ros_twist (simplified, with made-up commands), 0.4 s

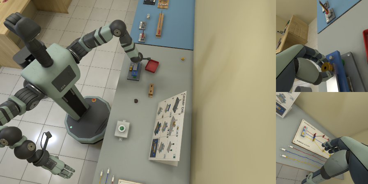R 479 -343 386, 0 0 -100, 100 0 0, 81, tips 13 -10 103, 18 89 104, 3 90 105, -11 90 102. L 310 493 103, 0 0 -100, 77 -64 0, 17, tips 13 -24 104, 20 -54 106, 4 -53 105, -8 -34 49. Base. Camera 800 -204 1241, -26 37 -89, 83 55 -1

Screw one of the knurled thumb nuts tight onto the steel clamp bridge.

right_twist: {linear: {x: 0.000, y: -0.001, z: 0.000}, angular: {x: 0.00, y: 0.00, z: 0.00}}
right_gripper: {position: 0.081}
right_thumb: {thumb_x: 0.000, thumb_y: 0.000, thumb_z: 0.000}
right_index: {index_x: 0.000, index_y: 0.000, index_z: 0.000}
right_middle: {middle_x: 0.000, middle_y: 0.000, middle_z: 0.000}
right_ring: {ring_x: 0.000, ring_y: 0.000, ring_z: 0.000}
left_twist: {linear: {x: 0.001, y: -0.001, z: 0.000}, angular: {x: -0.01, y: -0.01, z: -2.09}}
left_gripper: {position: 0.003}
left_thumb: {thumb_x: -0.001, thumb_y: -0.001, thumb_z: -0.002}
left_index: {index_x: 0.000, index_y: -0.001, index_z: 0.000}
left_middle: {middle_x: 0.002, middle_y: -0.002, middle_z: 0.002}
left_ring: {ring_x: 0.000, ring_y: 0.000, ring_z: 0.000}
cmd_vel: {linear: {x: 0.000, y: 0.000}, angular: {z: 0.000}}
